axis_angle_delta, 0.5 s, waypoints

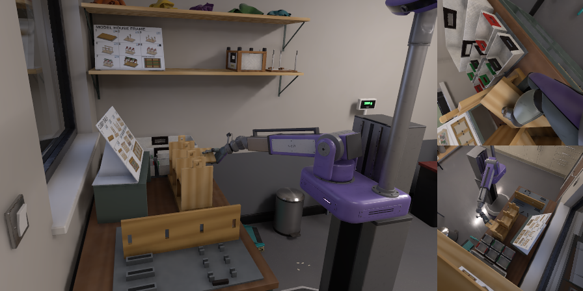R 442 -645 170, 100 0 8, 7 -42 -90, 5, tips 15 36 122, 21 56 121, 4 56 123, -12 54 119, -28 67 108. Base. Camera 821 924 757, -27 -91 -31, -96 28 3

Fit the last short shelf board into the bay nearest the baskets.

position: 7.8 0.1 -1.7; rotation: 1.00 0.02 0.00 14.3; gripper: 0.0; thumb: 0.0 1.8 -0.8; index: 0.0 -0.9 -0.3; middle: 0.0 -0.2 0.0; ring: 0.1 -0.4 -0.1; little: 0.0 0.1 0.0
